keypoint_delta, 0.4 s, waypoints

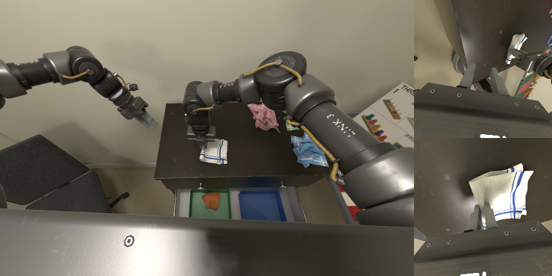R -16 625 363, 6 100 0, 99 -6 -8, 10. L -233 521 406, 48 86 -15, 83 -50 -26, 35. Base. Camera 1051, 0 84 54, 100 0 0

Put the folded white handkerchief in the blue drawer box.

R553432489464494500444503504 L500500500 B500500500
